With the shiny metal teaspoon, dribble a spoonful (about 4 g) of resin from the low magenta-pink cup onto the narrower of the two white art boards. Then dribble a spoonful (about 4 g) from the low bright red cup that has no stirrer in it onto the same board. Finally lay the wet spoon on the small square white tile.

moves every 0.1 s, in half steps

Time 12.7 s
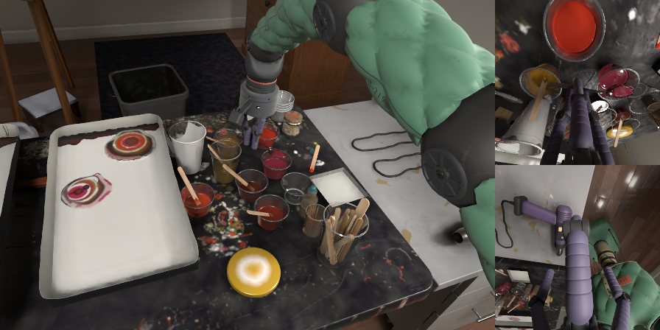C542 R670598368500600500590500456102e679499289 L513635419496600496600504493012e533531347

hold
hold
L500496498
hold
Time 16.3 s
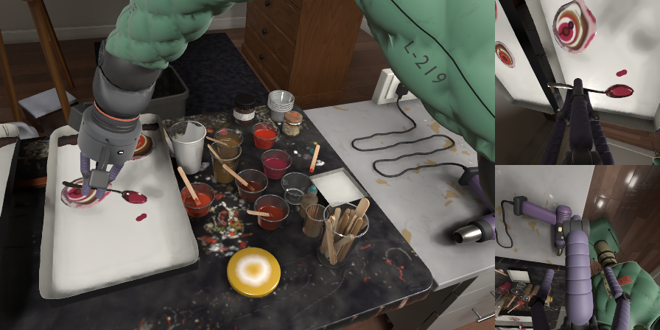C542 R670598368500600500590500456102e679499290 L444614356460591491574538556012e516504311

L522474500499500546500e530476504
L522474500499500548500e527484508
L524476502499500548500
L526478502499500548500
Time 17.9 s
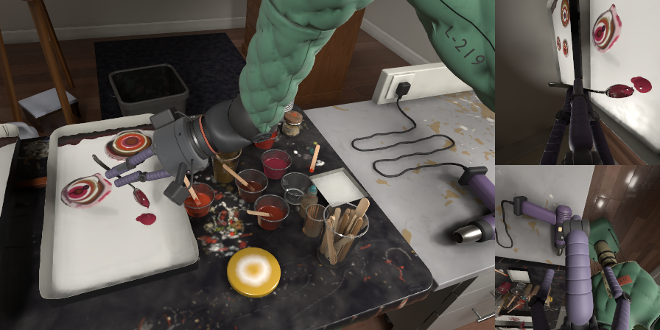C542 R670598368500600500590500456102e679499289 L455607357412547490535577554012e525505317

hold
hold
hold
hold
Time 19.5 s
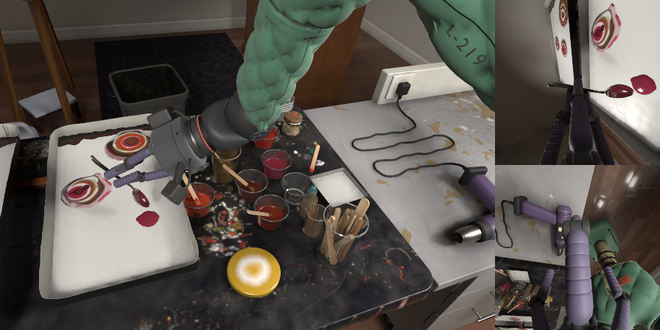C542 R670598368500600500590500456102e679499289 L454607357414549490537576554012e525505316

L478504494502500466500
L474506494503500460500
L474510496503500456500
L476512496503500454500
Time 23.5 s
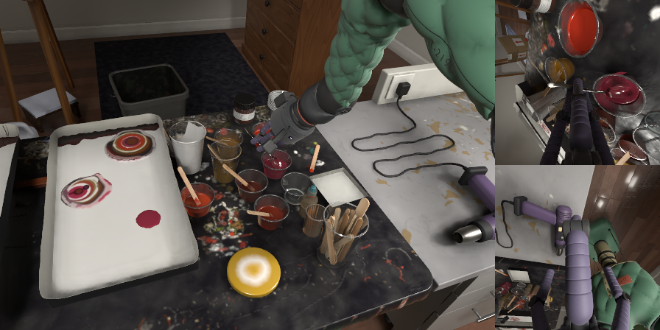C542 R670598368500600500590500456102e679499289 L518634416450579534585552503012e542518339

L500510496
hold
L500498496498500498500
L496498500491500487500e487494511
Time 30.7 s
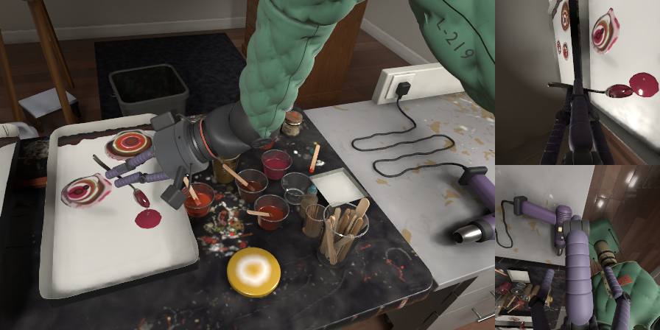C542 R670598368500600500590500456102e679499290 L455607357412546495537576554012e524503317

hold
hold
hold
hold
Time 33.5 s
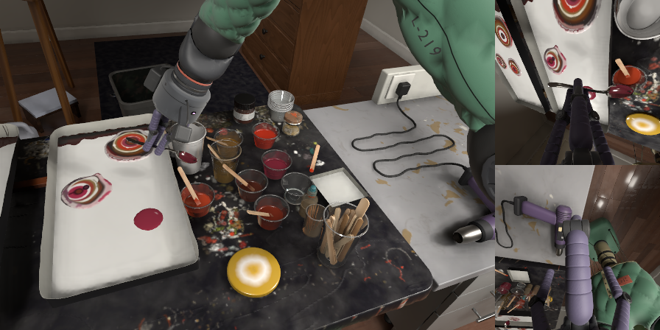C542 R670598368500600500590500456102e679499289 L465609380453588495570541559012e524503321

L580498590500496502500
L580502590500494502500
L580506590500496506500
L580510590499496508500
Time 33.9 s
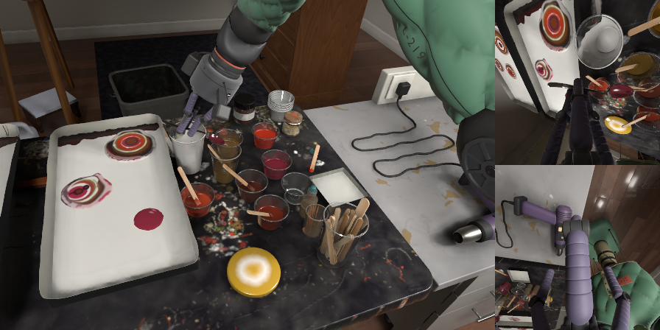C542 R670598368500600500590500456102e679499289 L480610398452587492567542561012e529509331

L582514588499496510500
L582518588501496510500
L582524588501496510500
L580528586499496510500
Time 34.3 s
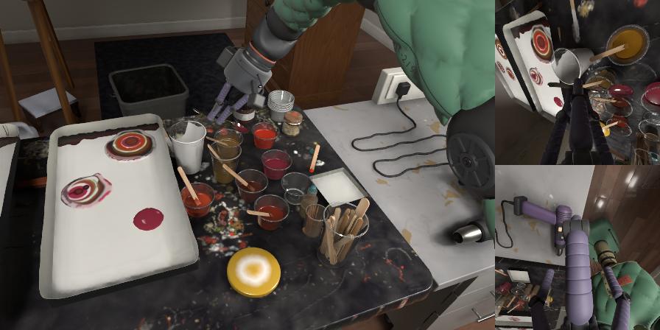C542 R670598368500600500590500456102e679499289 L493613413447585491563546562012e537519342

L578534584499496512500
L574536580499496512500
L567536569499496510500
L556532556501496508500
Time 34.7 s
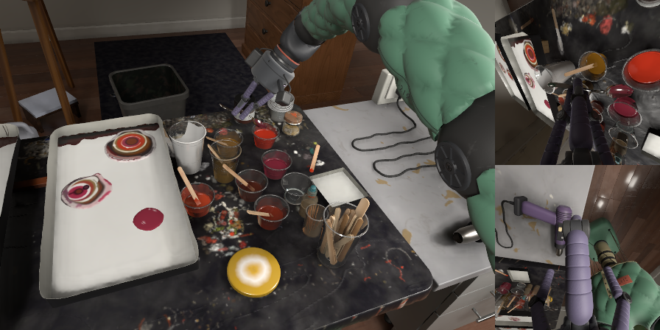C542 R670598368500600500590500456102e679499289 L506620428443581488558551563012e547535354

L539524539502498506500
L526514526
L513506513500500502500
L506500502500500502500
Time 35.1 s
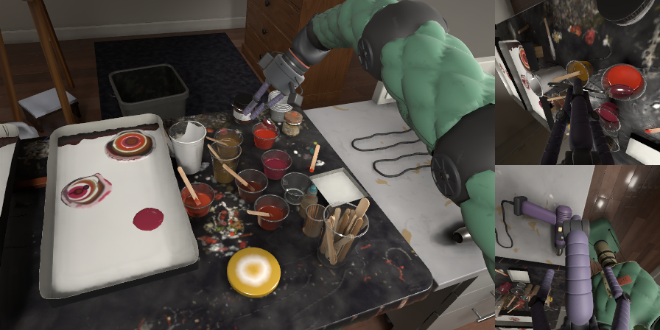C542 R670598368500600500590500456102e679499289 L512624433441579488556552564012e552545358

hold
hold
hold
hold
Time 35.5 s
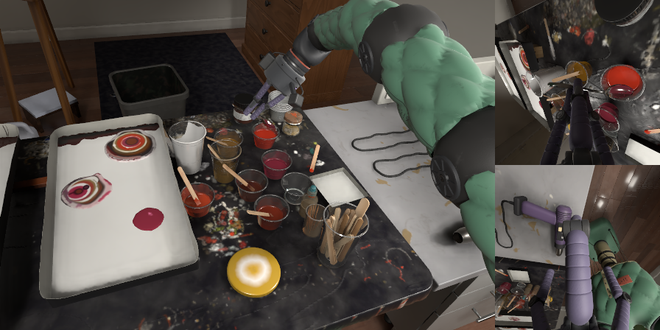C542 R670598368500600500590500456102e679499289 L512624434440579487556553564012e552546358

hold
hold
hold
L498516498496498500500
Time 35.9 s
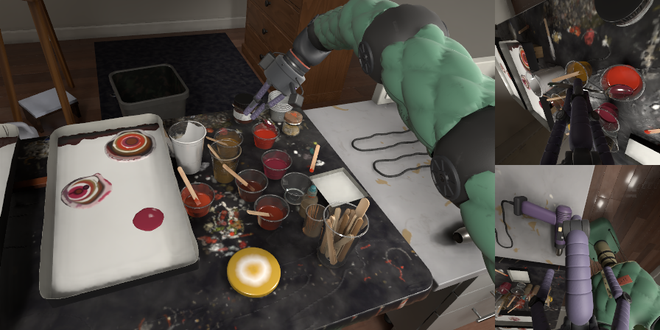C542 R670598368500600500590500456102e679499289 L512624434440579487556553564012e552546358

L494534500494496500500
L494550498
L496548498498498500500
L500538496
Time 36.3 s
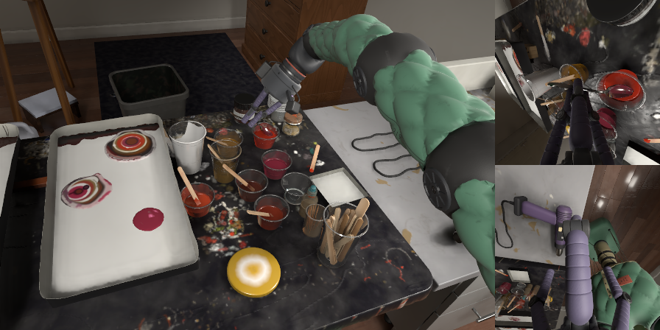C542 R670598368500600500590500456102e679499289 L511631434441579484555554563012e554556360

L502528496
L502516496
L502506496
hold
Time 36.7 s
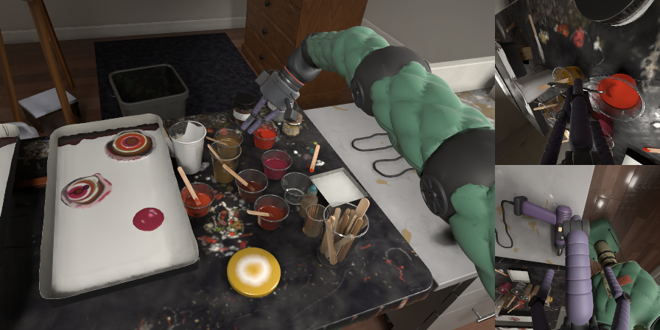C542 R670598368500600500590500456102e679499289 L511635434441579484555554564012e554560360

L500498494500500496500
L494498494504500474500
L484500493508500448500
L479500490513500431500
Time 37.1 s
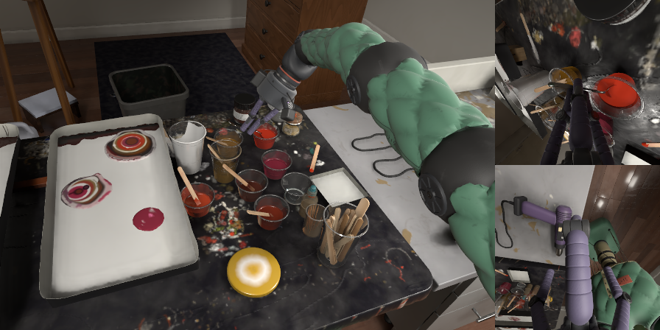C542 R670598368500600500590500456102e679499289 L510636434450585485561547564012e551557359

L478500492515500425500
L482498495515498427500
L486494495513500433500
L492488495509500453500
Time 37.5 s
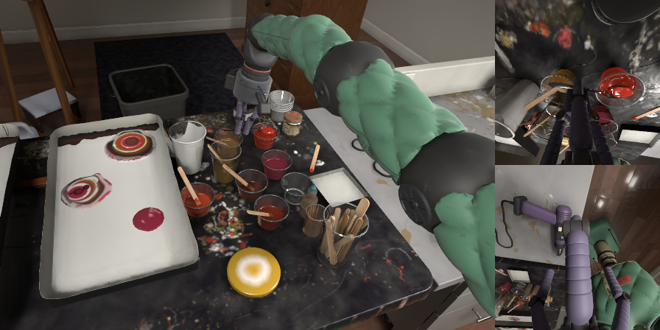C542 R670598368500600500590500456102e679499289 L507637433485598491572517567012e539559356

L496480494
L500476494
L501480492
L501486492
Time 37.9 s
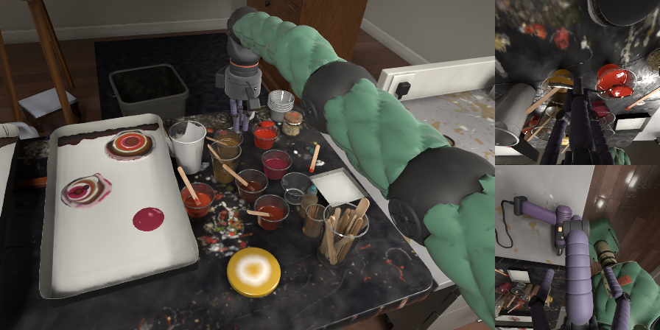C542 R670598368500600500590500456102e679499289 L506634434500600494574504567012e537564355

hold
hold
hold
hold
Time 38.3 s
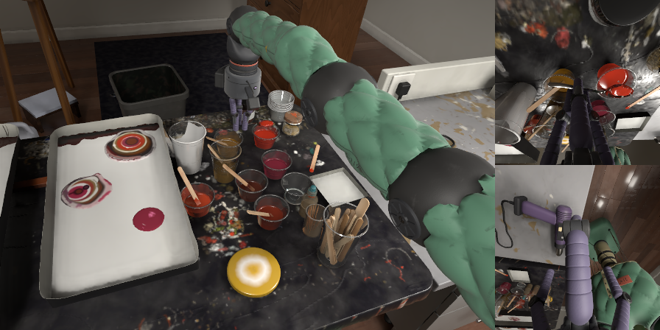C542 R670598368500600500590500456102e679499289 L506634434500600494574504567012e537564355

hold
hold
L503494492
L503488492
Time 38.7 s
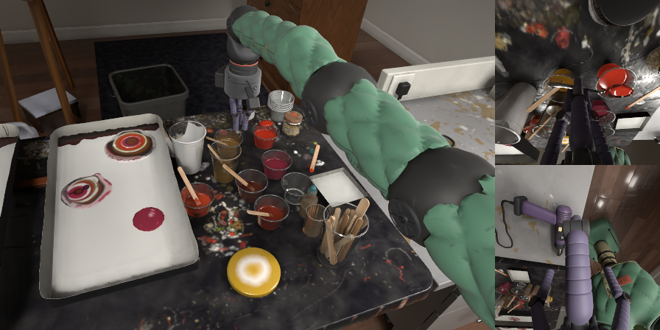C542 R670598368500600500590500456102e679499289 L506634434500600494574504567012e537564355

L501478490
L495464484
L486450477
L472436466
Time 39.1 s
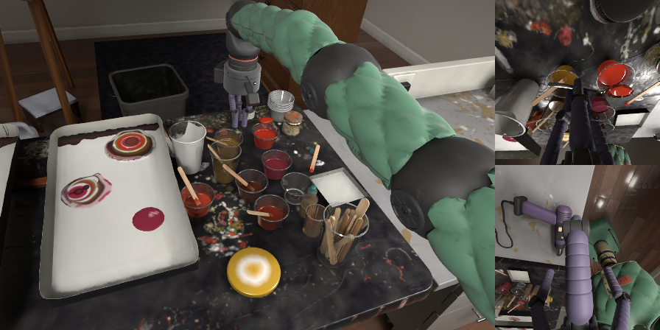C542 R670598368500600500590500456102e679499289 L505630432500600494574504567012e535556354

L463428457500498498500
L450428446
L440434437500496500500
L431446429500496500500
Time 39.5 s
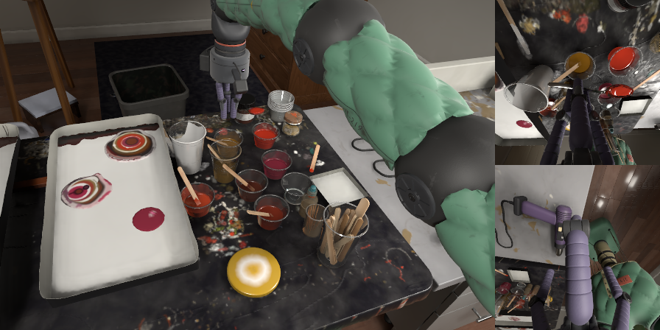C542 R670598368500600500590500456102e679499289 L497619425501600494573503568012e529540348

L427458427500496500500
L423468422
L421474422500496500500
L419480422
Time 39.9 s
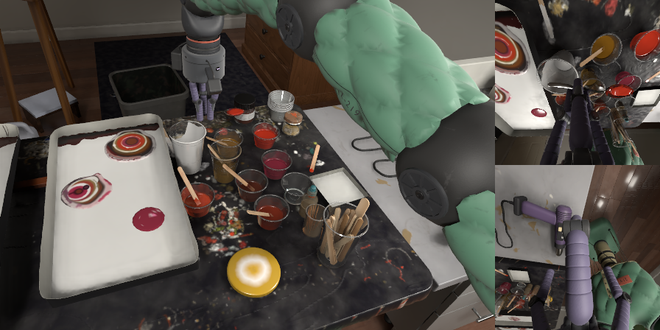C542 R670598368500600500590500456102e679499289 L485614414501600495572503569012e522530340

L420484420500496500500
L418492420
L416496418500496500500
L416498418500496502500
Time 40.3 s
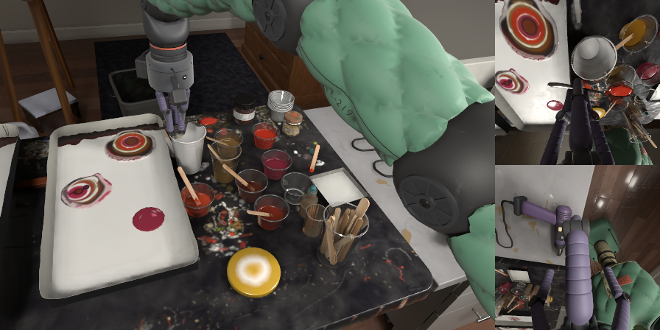C542 R670598368500600500590500456102e679499289 L470612400501600495570503571012e516525333

L416502418500496504500
L418502420498496506500
L420506420497496510500
L419508422497496514500
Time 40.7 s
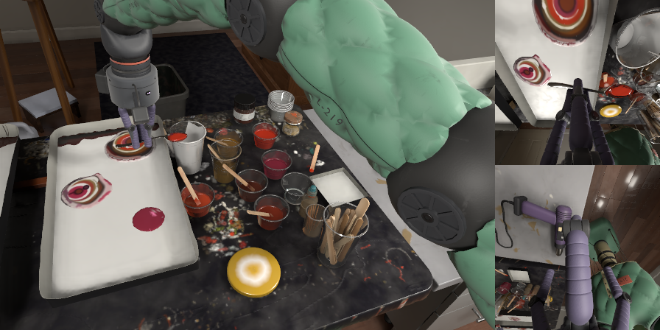C542 R670598368500600500590500456102e679499289 L455613386499600494569505573012e510524327

L421510424497498518500
L429508429494498522500
L440506437492498525500
L455498451492498529500
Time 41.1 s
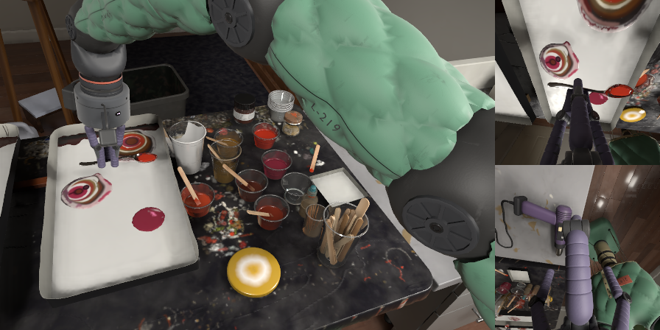C542 R670598368500600500590500456102e679499289 L443616375487599491566515573012e507522322

L473492464490498533500
L489484479489498537500
L503478492487500541500
L512474501487500543500
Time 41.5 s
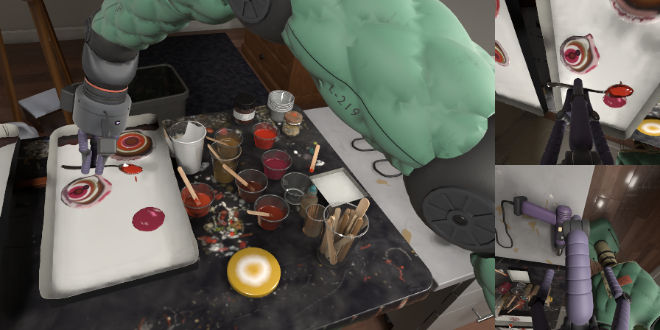C542 R670598368500600500590500456102e679499289 L439614370468593485561533572012e511517321

L518474503487500545500
L522474506489500545500
L524474504489500545500
L524476506487500545500
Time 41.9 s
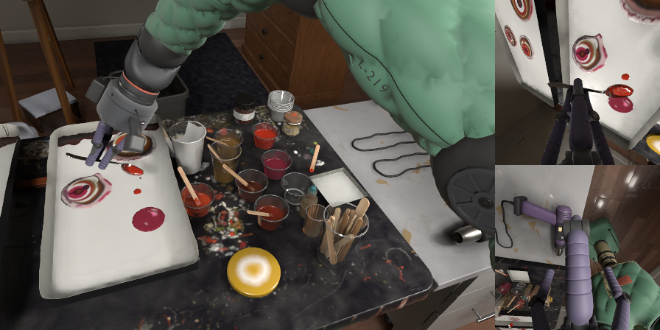C542 R670598368500600500590500456102e679499289 L442611371445581479550552569012e516513323

L526478506487500545500
L526480506487500545500
L528482506489500543500
L524484506489500539500
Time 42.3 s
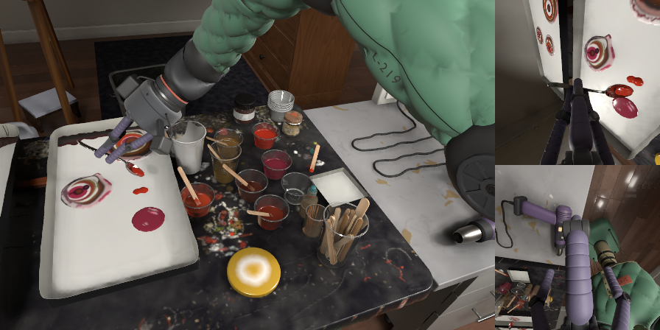C542 R670598368500600500590500456102e679499289 L446608372426562473534568565012e521514327

L522488506492500533500
L516492503494500524500
L512494501495500516500
hold
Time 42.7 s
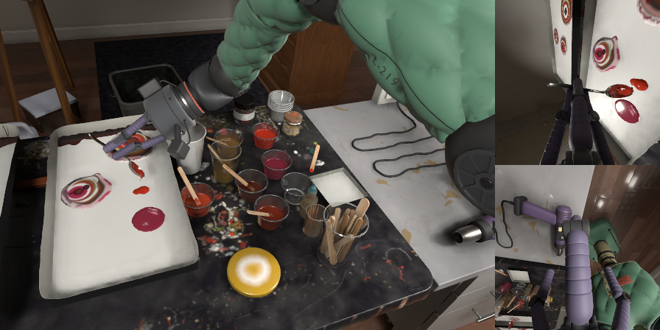C542 R670598368500600500590500456102e679499289 L449607374418549471523575562012e523517331

hold
L500496496500500502500
L500496496
hold
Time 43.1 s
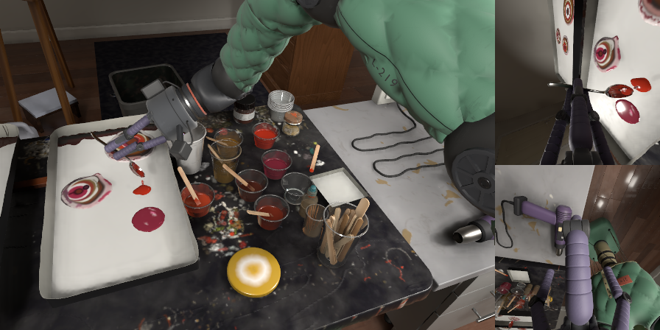C542 R670598368500600500590500456102e679499289 L450607374417547470521576561012e523518331

hold
hold
hold
hold
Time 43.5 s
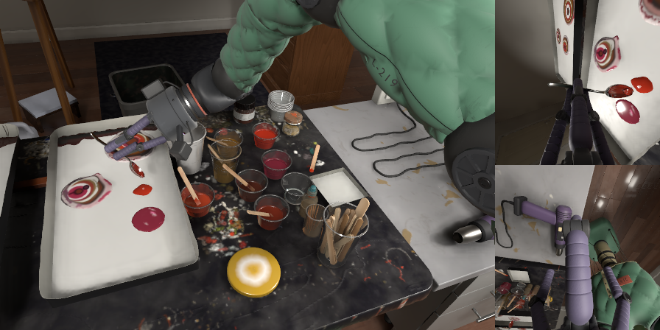C542 R670598368500600500590500456102e679499289 L450607374417547470521576561012e523518331

hold
hold
hold
hold
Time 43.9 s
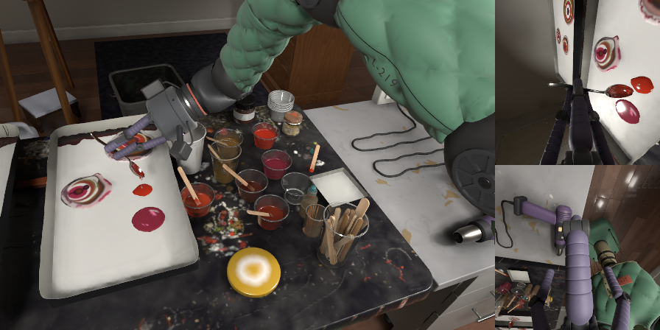C542 R670598368500600500590500456102e679499289 L450607374417547470521576561012e523518331

hold
hold
hold
hold
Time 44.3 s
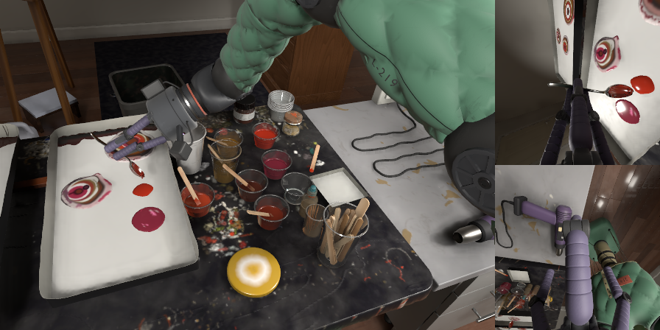C542 R670598368500600500590500456102e679499289 L450607374417547470521576561012e523518331

hold
hold
hold
hold
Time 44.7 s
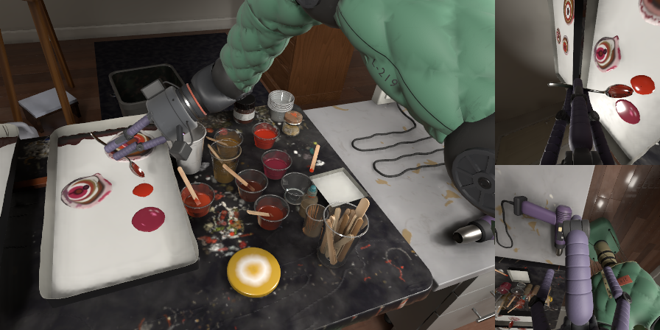C542 R670598368500600500590500456102e679499289 L450607374417547470521576561012e523518331

hold
hold
hold
hold
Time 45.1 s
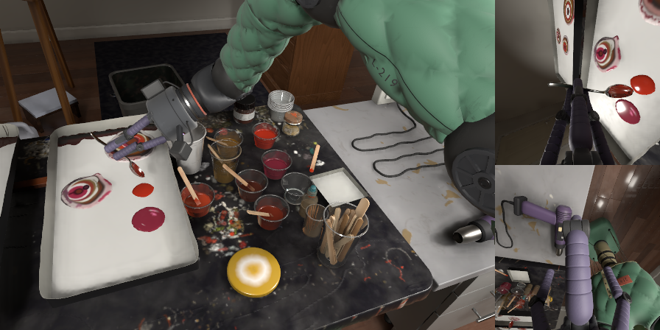C542 R670598368500600500590500456102e679499289 L450607374417547470521576561012e523518331

L498496498502500496500
L496498496503500492500
L490498495505500486500
L486500495505500480500
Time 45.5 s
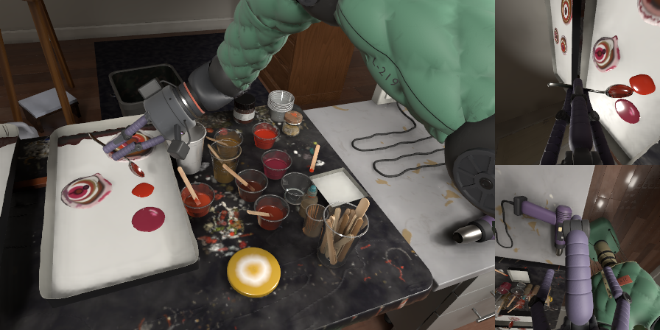C542 R670598368500600500590500456102e679499289 L449607373418550471524575562012e522517330

L480502495508500473500
L478506492511500465500
L475508490513500459500
L476510492513500457500
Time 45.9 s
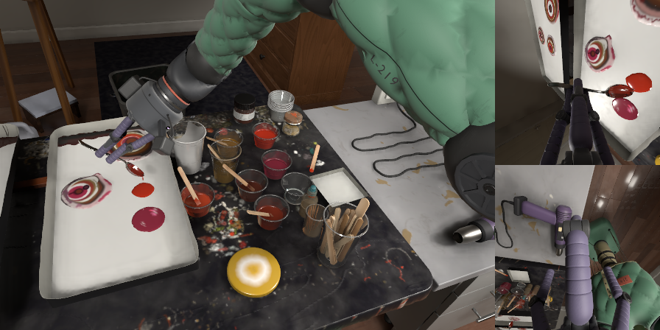C542 R670598368500600500590500456102e679499289 L445609373429565473537566565012e520514327

L478508494513500457500
L486508499513500459500
L499502510513500465500
L516496521510502471500
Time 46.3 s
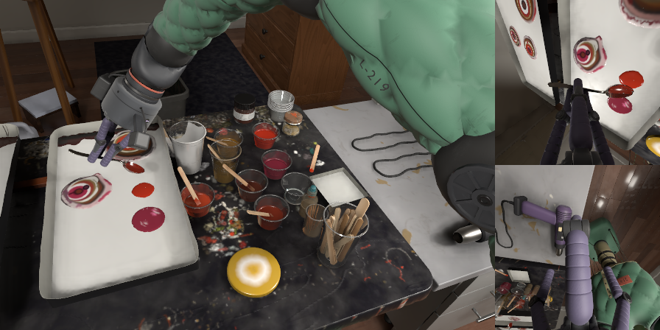C542 R670598368500600500590500456102e679499289 L442610373447582479551551570012e516514324

L539486537508502478500
L556478550505502484500
L572474563503502492500
L581478570
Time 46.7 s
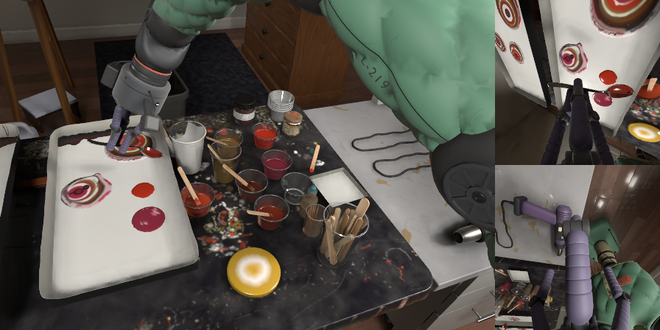C542 R670598368500600500590500456102e679499289 L449609379455588482556543571012e518513325

L585482572500504500500
L583486570500504500500
L583492570500504500500
L583498570500504500500
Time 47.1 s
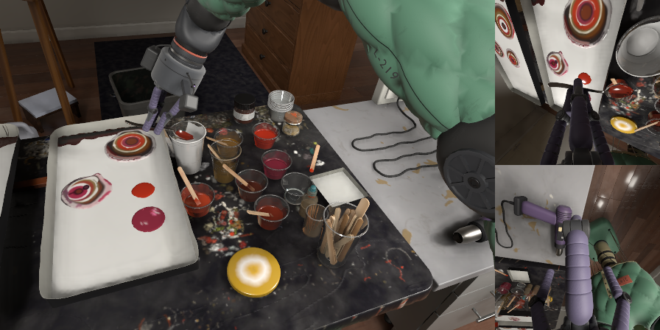C542 R670598368500600500590500456102e679499289 L464606393455588483558543569012e524514331

L583504570
L583508570500504502500
L583512570500504506500
L585516570499504508500
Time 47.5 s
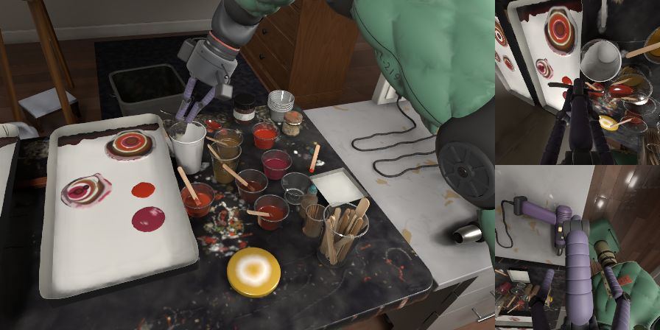C542 R670598368500600500590500456102e679499289 L478608406454587483559544568012e530519339

L585522570499504510500
L585526570499504510500
L583530570499504512500
L583534568499504512500
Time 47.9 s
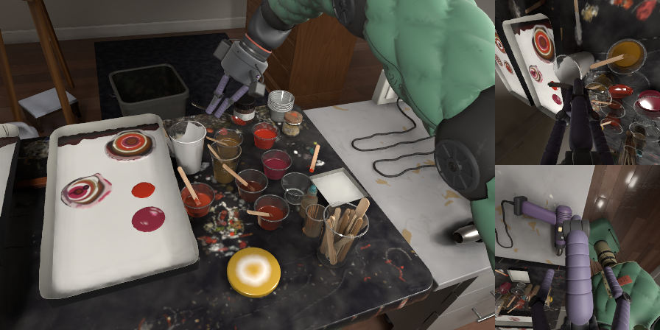C542 R670598368500600500590500456102e679499289 L491612416450585483558547566012e538528348

L579538566499504512500
L576540562499504510500
L566536553499504508500
L555532544499504508500
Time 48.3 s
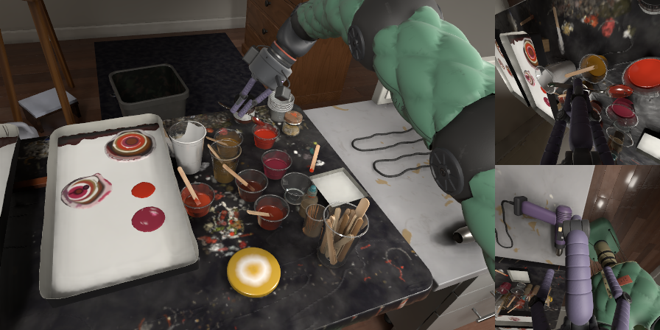C542 R670598368500600500590500456102e679499289 L505620429444581484556552565012e548542356

L540524531
L529516518500502504500
L516506507
hold
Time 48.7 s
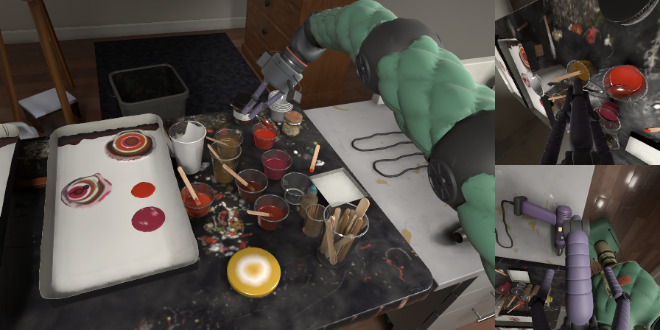C542 R670598368500600500590500456102e679499289 L511623434441579484555554564012e553551359

hold
hold
hold
hold
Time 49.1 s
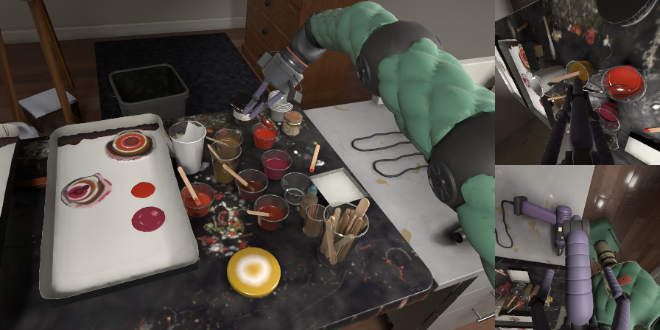C542 R670598368500600500590500456102e679499289 L511624434441579484555554563012e553551359

hold
L500494494
hold
hold
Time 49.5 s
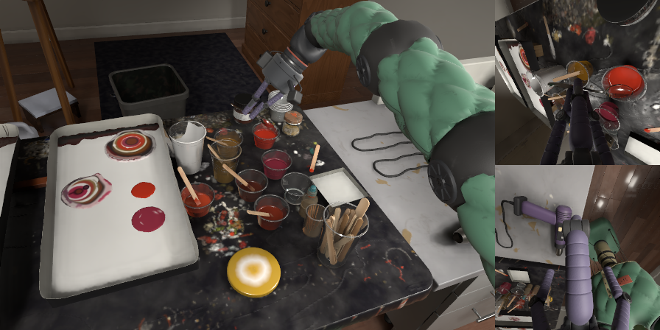C542 R670598368500600500590500456102e679499289 L511624434441579484555554563012e553551359

hold
hold
L500516494504502502500
L500536494
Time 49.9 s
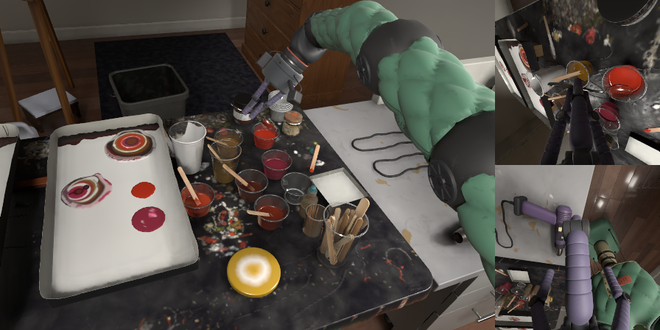C542 R670598368500600500590500456102e679499289 L511624434441579484555554564012e553550359

L500550494504502502500
L500550496504502502500
L500540496
L502528496
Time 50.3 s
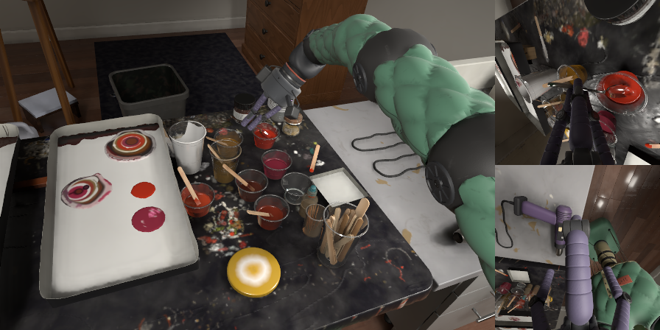C542 R670598368500600500590500456102e679499289 L511633434440579487555553564012e553554359

L502516496
hold
L502500496
L500498496500500496500
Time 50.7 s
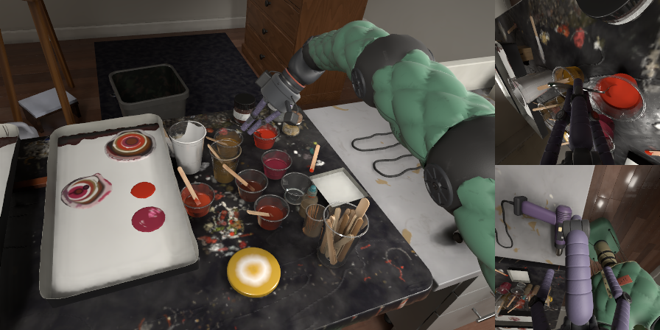C542 R670598368500600500590500456102e679499289 L511636434440579487555553564012e553556359

L494500494504500474500
L484500493508500448500
L478498492513500431500
L478500492516500423500
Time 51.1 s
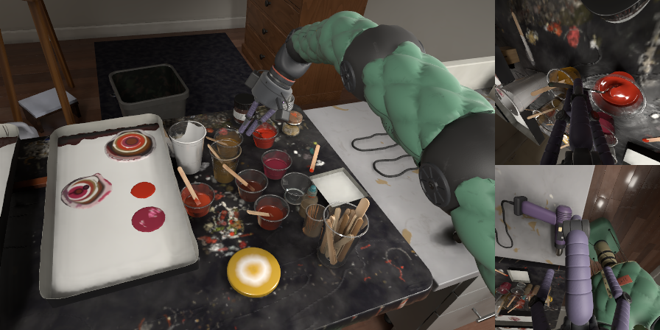C542 R670598368500600500590500456102e679499289 L509637433459590489565538565012e546552357

L482498495515500427500
L486494497515500433500
L492486497509500453500
L494478498
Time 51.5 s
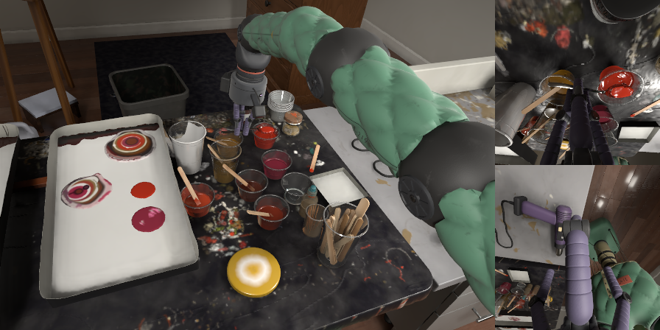C542 R670598368500600500590500456102e679499289 L506637433495600496574506567012e535553354

L498476496
L500480496
hold
L502492496
